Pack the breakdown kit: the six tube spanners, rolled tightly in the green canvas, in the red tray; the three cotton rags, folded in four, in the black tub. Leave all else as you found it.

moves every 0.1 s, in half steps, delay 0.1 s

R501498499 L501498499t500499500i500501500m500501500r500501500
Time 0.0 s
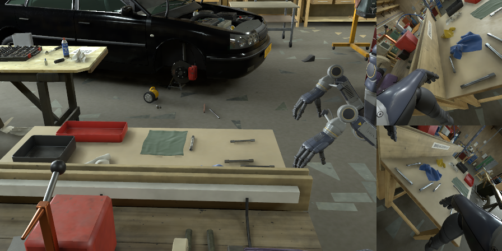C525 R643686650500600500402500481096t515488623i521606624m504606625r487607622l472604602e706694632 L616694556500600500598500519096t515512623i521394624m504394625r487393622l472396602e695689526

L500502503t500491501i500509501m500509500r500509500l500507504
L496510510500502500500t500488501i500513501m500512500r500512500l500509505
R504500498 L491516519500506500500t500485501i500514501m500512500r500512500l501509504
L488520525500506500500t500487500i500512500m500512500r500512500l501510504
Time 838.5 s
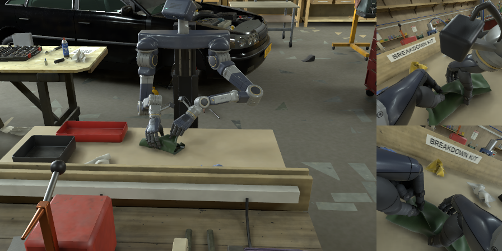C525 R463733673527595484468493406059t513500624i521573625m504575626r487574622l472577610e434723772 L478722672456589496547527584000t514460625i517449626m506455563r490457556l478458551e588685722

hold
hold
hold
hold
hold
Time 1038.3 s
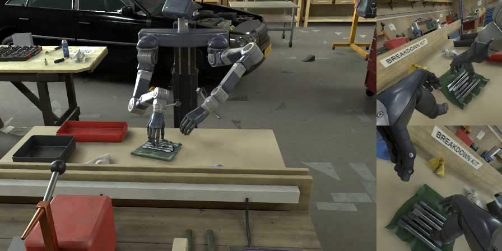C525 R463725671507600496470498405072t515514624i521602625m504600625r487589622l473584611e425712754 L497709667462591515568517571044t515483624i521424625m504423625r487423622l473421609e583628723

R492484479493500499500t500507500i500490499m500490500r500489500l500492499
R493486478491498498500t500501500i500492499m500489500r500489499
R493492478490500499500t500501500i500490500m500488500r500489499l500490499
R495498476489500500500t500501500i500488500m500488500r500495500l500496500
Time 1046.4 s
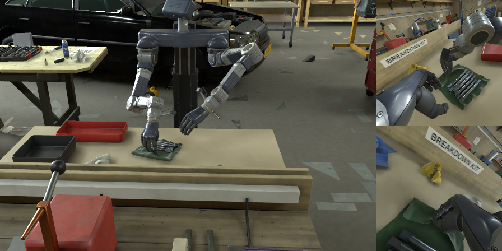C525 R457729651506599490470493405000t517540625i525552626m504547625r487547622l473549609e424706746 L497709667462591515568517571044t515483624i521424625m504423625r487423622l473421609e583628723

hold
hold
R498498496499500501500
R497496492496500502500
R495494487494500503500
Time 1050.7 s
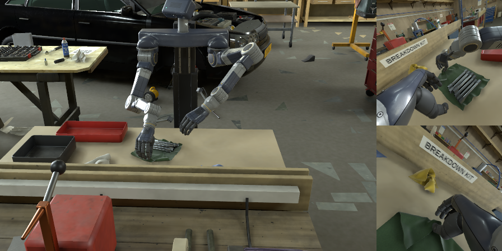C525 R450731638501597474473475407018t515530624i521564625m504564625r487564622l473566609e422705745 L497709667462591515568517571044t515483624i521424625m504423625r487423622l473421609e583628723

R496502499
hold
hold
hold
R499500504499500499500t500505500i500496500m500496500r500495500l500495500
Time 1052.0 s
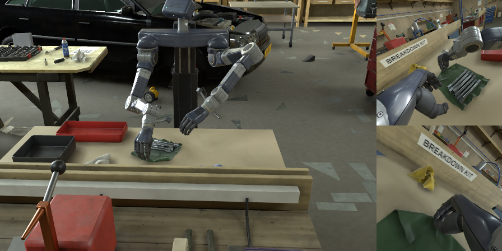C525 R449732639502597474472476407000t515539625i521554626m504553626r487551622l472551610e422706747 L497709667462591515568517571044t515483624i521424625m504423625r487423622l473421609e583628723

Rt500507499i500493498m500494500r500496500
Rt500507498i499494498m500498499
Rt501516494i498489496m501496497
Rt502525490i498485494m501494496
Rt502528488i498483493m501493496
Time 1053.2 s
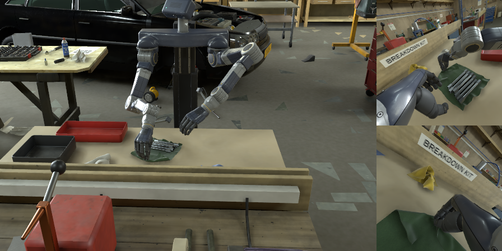C525 R449732639502597474472476407000t514541625i519553626m504551625r487547622l472549610e422706747 L497709667462591515568517571045t515484625i521422626m504425625r487423622l473422609e583628723

Lt500524498i495479498m501528460r503536461l507537477
Lt500520497i496482496m503517459r503526455l506534459
Lm502506478r502511467l504517459
Lm500501491l501503478
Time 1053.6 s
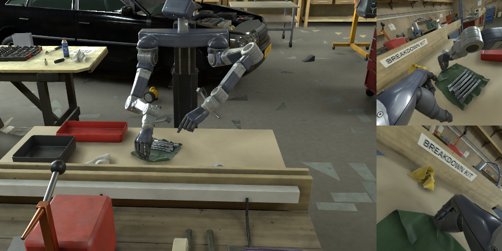C525 R449732639502597474472476407000t514541625i519553626m504551625r487547622l472549610e422706747 L497709667462591515568517571068t515510624i516397624m506456579r490461577l479461576e583628723

Lm500500497l500500493
Lr500500498l500500498
Lr500500498l500500498
Lt500495501i499512502r500499497l500499497
R499498501499498499500 L495502506499506499500t500488502i499518502
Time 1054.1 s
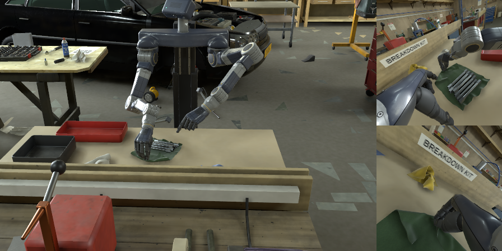C525 R449732639502597474472476407000t514541625i519553626m504551625r487547622l472549610e422706747 L497709667462591515568517571071t515512623i516395624m506456575r490461568l479462562e583628723

R500496500 L488504510494514497500t500487501i500516501
R499496499500498497500 L482506513493520496500t500488500i500512500
R499496499500496497500 L481508515494524495500t500490500i500512500
R497496500500496497500 L479510516493524493500t500488500i500512500
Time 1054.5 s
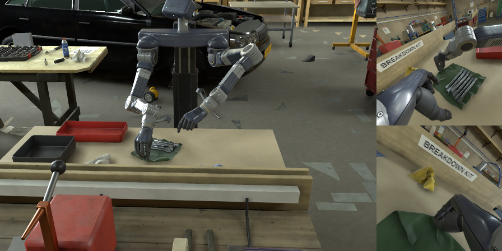C525 R449731638504597474473476407000t514541625i519553626m504551625r487547622l472549610e421706747 L494710669466593516576518562045t515497625i515416625m506456575r490460567l479461560e581630721

R497496500500496497500 L479510516491524495500t500488500i500512500
R500496500501496496500 L479508516491524495500t500490500i500505500
R500496500501496496500 L481508518493524493500t500491500i500505500
R499496499498496496500 L479508516494526495500t500491500i500504500
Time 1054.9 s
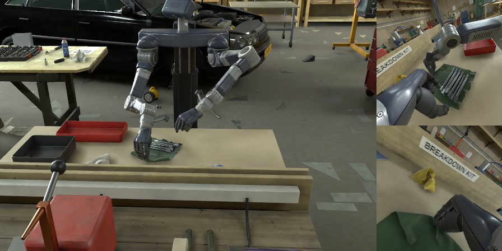C525 R449731638507597475476477406000t514541625i519553626m504551625r487547622l472549610e421706747 L490713672473595516587517546026t515483625i515428625m506457574r490460567l479461560e577631718

R499496499498498496500 L481508515493526496500t500498499i500507499m500500499r500500499
R499498499500498497500 L479508516491524495500t501487497i502517496m500500497r500500497l500500498
R499496499500496497500 L479508516491524495500t500497499i500503499m499500500r499500500l500500499
R497496500500496497500 L481510518494524495500t501488498i501508498m500500499r500500499l500500499
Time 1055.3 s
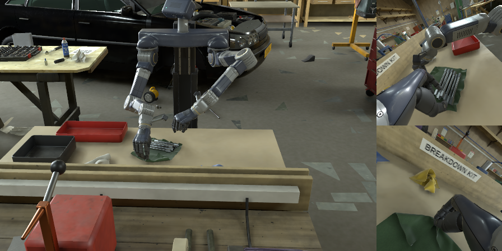C525 R449731637510596475477477405000t514541625i519553626m504551625r487547622l472549610e420706747 L486715675480597515595516527009t516473623i516440623m506457573r490460565l479461559e573633716

R499496499500496497500 L481510518493524493500t499503501i498491502m500500502r500500501l500500501
R500496500501496496500 L482510516491526495500i499492502
R500496500501496496500 L481510515493526496500
R499498499498498496500 L481510515493524493500
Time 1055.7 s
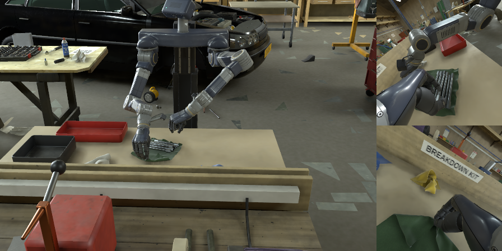C525 R449730637514596476479479404000t514541625i519553626m504551625r487547622l472549610e419705746 L482717678486598513599513508013t515473624i515433625m506457574r490460566l479461559e567635714

R499498499498496496500 L481510515491524495500
R499498499500494494500 L479514516490524496500
R498494496501492493500 L477518519489522498500
R497496494501490490500 L474522522486520498500
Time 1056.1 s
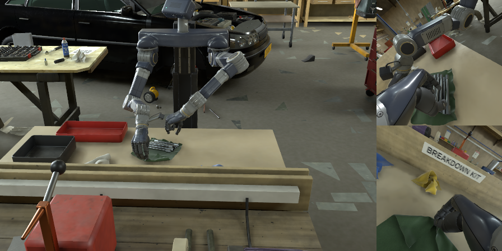C525 R448730636519595476483480404000t514541625i519553626m504551625r487547622l472549610e418705746 L477721682492599507599509487015t515475624i515432625m506457575r490460566l479461559e562637712

R495496493501488487500 L473524524483520498500
R497496492501488487500 L474526522483522498500
R497496492500488489500 L475526521483520501500
R498496493500490489500 L478526521484518499500
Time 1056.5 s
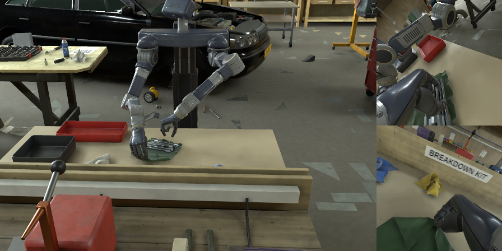C525 R448729634528594479489481402000t514541625i519553626m504551625r487547622l472549610e416703745 L472726685494600497596505472015t515475624i515432625m506457575r490460566l479461559e557639710

R498496496501490490500e488484489 L481522518486518501500
R498496496501492493500 L485516513489514500500
R497496497498496496500 L489510509494508500500
hold
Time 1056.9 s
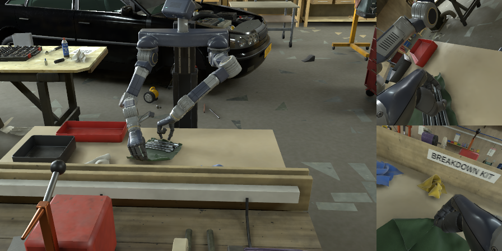C525 R448729632536592481494482402000t514541625i519553626m504551625r487547622l472549610e414700743 L467731688493599488592502461015t515475624i515432625m506457575r490460566l479461559e553641710

hold
L503498503
hold
hold
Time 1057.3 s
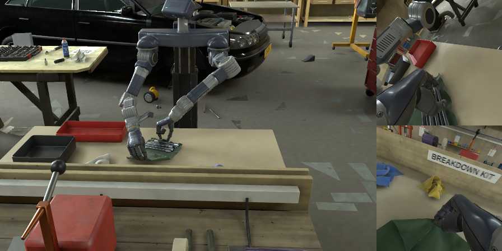C525 R447729632536591481494482402000t514541625i519553626m504551625r487547622l472549610e414701744 L467731688493599488592502461015t515475624i515432625m506457575r490460566l479461559e553641710

hold
hold
R503498503
R504498501
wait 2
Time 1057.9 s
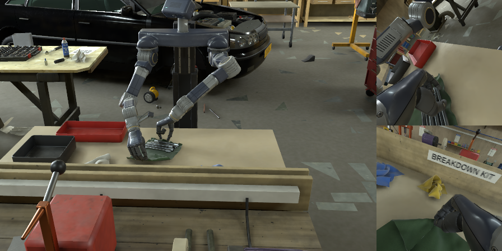C525 R448729632536591481494482402000t514541625i519553626m504551625r487547622l472549610e414701744 L467731688493599488592502461015t515475624i515432625m506457575r490460566l479461559e553641710

hold
L501504501499500499500
L500508503
L497510503499500499500
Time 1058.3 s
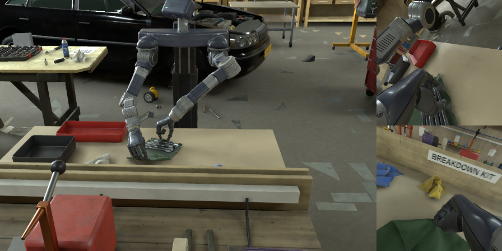C525 R448729632536591481494482402000t514541625i519553626m504551625r487547622l472549610e414701744 L467732688493599488592501461015t515475624i515432625m506457575r490460566l479461559e553642710

L497510503
L499506504
L500502503
hold
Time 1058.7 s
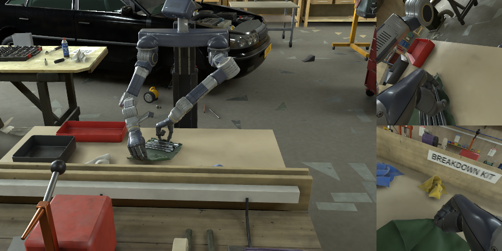C525 R448729632536591481494482402000t514541625i519553626m504551625r487547622l472549610e414701744 L467734688494599488592501461015t515475624i515432625m506457575r490460566l479461559e552643710

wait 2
L501500501
L501502501
L501504501
L501504501
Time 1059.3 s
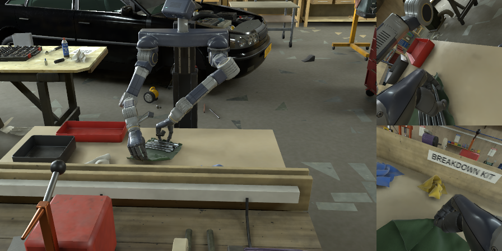C525 R448729632536591481494482402000t514541625i519553626m504551625r487547622l472549610e414701744 L467734688494599488592501461015t515475624i515432625m506457575r490460566l479461559e552643710

L501504501
hold
Lt500500501
L501504501499502499500
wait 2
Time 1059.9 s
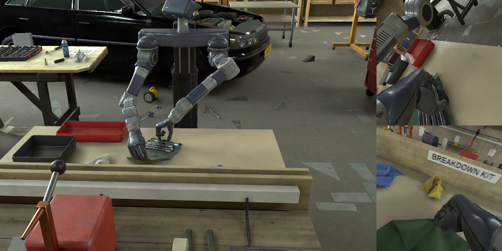C525 R448729632536591481494482402000t514541625i519553626m504551625r487547622l472549610e414701743 L466734688494599487592501460015t515475625i515432625m506457575r490460566l479461559e552643710

hold
Lt500494500i500504500
hold
L501504501t500494500i500505500
Lt501494500i501505500
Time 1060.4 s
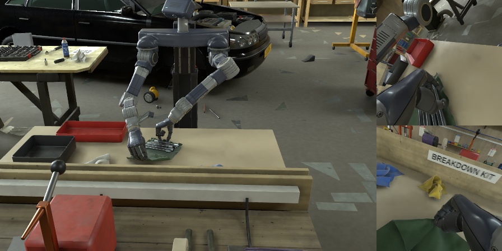C525 R448729632536591481494482402000t514541625i519553626m504551625r487547622l472549610e414701743 L466734688494599487592500460010t514471625i515435626m506457574r490460566l479461559e551643709

Lt501494500i501506500
L503502503t501493500i501506500
Lt500492499i500507499
L504504501t500493499i500507499
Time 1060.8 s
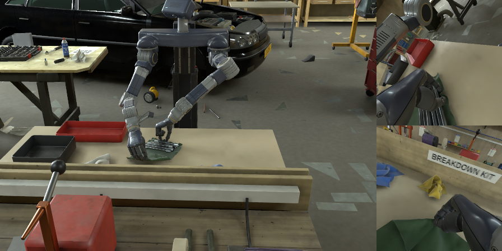C525 R448729632536591481494482402000t514541625i519553626m504551625r487547622l472549610e414701743 L466734688494599487592501460001t515465625i516439626m506457574r490460566l479461559e551643709

Lt500493499i501507499
L504504501i501506500
Lt501494500i501507500
Li500502499
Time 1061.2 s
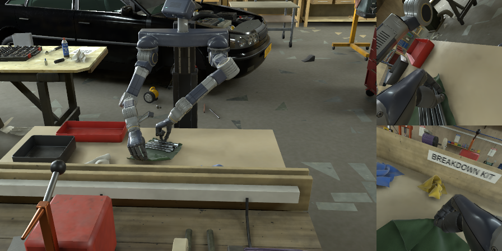C525 R448729632536591481494482402000t514541625i519553626m504551625r487547622l472549610e414701743 L466734688494599487592501460000t515459625i516443627m506457574r490460566l479461559e552643709

Lt500494499i500501499
Lt501491497i502512497m500500499
Lt502480491i504524491m500500497r500499498l500500498
Lt504469484i507534483r500500497l501500497
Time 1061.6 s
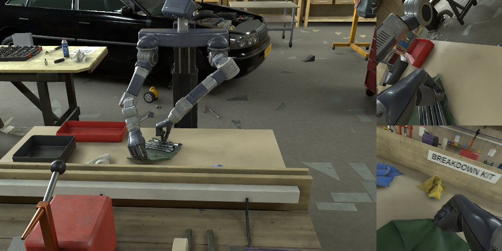C525 R448729632536591481494482402000t514541625i519553626m504551625r487547622l472549610e414701743 L466734688494599487592501460000t515459625i516445627m506457573r490460565l479461559e552643710

Lt504466483i507536481m500500497r500500497
L503506503t504466483m500500497r500500497l501499497
Li507534482m500500497r500500497
L504504501m500500497r500500497l500500498
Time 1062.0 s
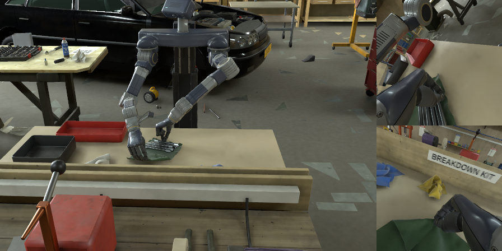C525 R448729632536591481494482402000t514541625i519553626m504551625r487547622l472549610e414701743 L466734688494599487592501460000t513459625i516447626m506456569r490460561l479460555e551643709

Lm500500497r500500497l500500498
Lm500500497l500500498
Lm500500497r500499497l500499498
Lm500500497l500499498
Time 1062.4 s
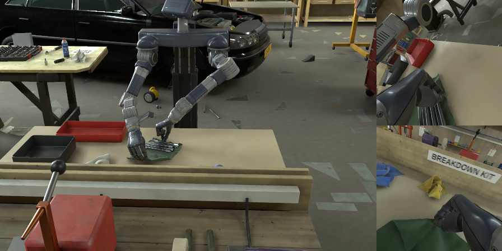C525 R448729632536591481494482402000t514541625i519553626m504551625r487547622l472549610e414701743 L466734688494599487592501460000t511459625i517448626m506456565r491460558l479460553e552643709

Lm500499498
Lm500499498r499499499l500499499
Lm500499499
L503504500r499498499
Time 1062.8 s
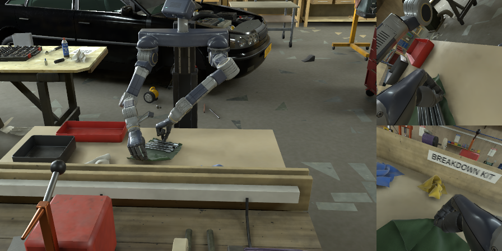C525 R448729632536591481494482402000t514541625i519553626m504551625r487547622l472549610e414701743 L466734688494599487592501460000t510457624i517449625m506455563r490458556l478458551e552643709

hold
hold
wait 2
L504502501
L504498501500498500500
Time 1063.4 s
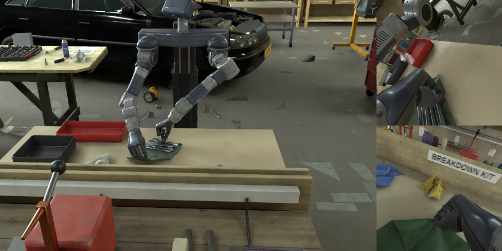C525 R448729632536591481494482402000t514541625i519553626m504551625r487547622l472549610e414701743 L466734688494599487592501460000t510457624i517449625m506455563r490457556l478458551e552643709

L503492500
L503488500t509471487i506528485
L503486500t508479492i504520491m500499499
L501486499t507484495i503515494
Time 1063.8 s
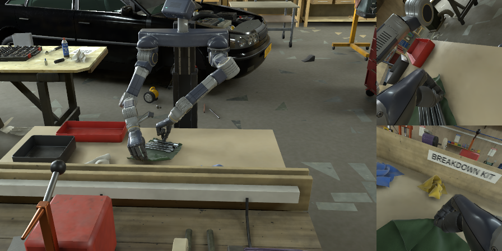C525 R448729632536591481494482402000t514541625i519553626m504551625r487547622l472549610e414701743 L467733688494599487592501461000t509457624i517449625m506455563r490457556l478458551e552642710

L501484499
L500484497
L500486497m500501501
L500488500
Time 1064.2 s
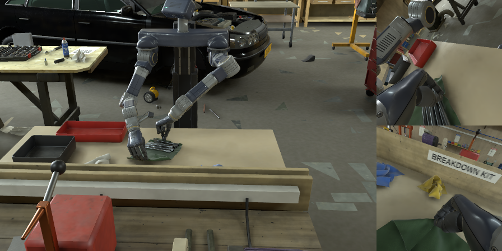C525 R448729632536591481494482402000t514541625i519553626m504551625r487547622l472549610e414701744 L466730687494599487592501461000t509458624i517449626m506454562r490457556l478458551e552640710

L500490500t507483494i503517493
hold
L501496501t507482493
Lt507481493i503518492
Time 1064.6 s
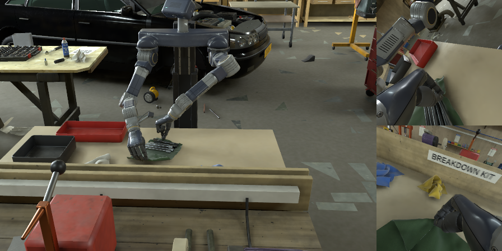C525 R448729632536591481494482402000t514541625i519553626m504551625r487547622l472549610e414701744 L466729687494599487592501461000t509457624i517449626m506455563r490457556l478458551e552639710

Li504519492
L501498501t507480492i503520491
Lt507480492i503520491
Lt508479492i504521491
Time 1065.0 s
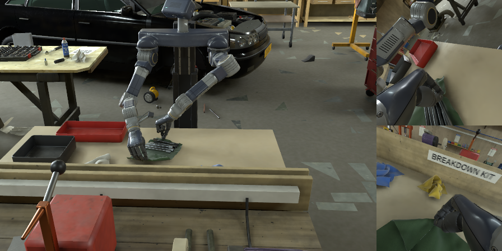C525 R448729632536591481494482402000t514541625i519553626m504551625r487547622l472549610e414701744 L466729686494599487592501461000t509457624i517448626m506455563r490457556l478458551e552639710

Li503522490
Lt508478491
L499496501t508477491i504523490
L497492500t508477490i504523489
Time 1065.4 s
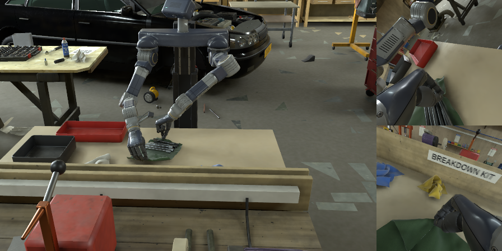C525 R448729632536591481494482402000t514541625i519553626m504551625r487547622l472549610e414701744 L466729686494599487592501461000t510457624i518449626m506455563r490457556l478458551e552639710

L493490499t508476490i504524489
L493490499t508475490i504524488
L493490499t508474489i505525488
L493488499t508473489i505525487
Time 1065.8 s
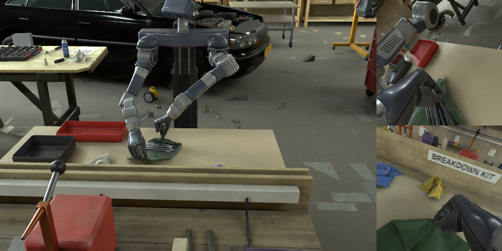C525 R448729632536591481494482402000t514541625i519553626m504551625r487547622l472549610e414701744 L465727686494599487592501461000t509458624i517450625m506455563r490457556l478458551e551639710

L493488499t508472489i505526487
L493490496t508472488i505526486
L493490496t508471488i505527486
L494490497t509471487i506528485
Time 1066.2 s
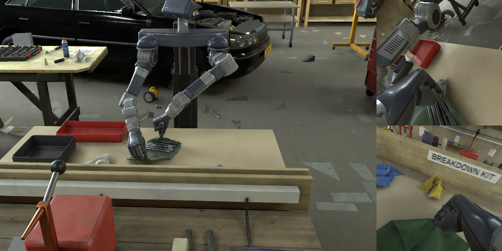C525 R448729632536591481494482402000t514541625i519553626m504551625r487547622l472549610e414701744 L463725684494599487592501461000t509457625i517450625m506455563r490457556l478458551e549638710

L497490497t509470487
L498492496t509470486i506529484
L499494499t509469486
L500496500i506530484
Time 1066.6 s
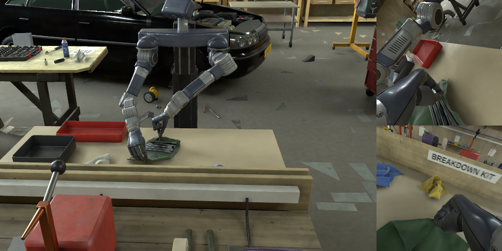C525 R448729632536591481494482402000t514541625i519553626m504551625r487547622l472549610e414701744 L462723683494599487592501461000t509457625i517450625m506455563r490457556l478458551e548638710

L499496501t509468485i506530483
Li506531483
Lt509467484i506531482
hold
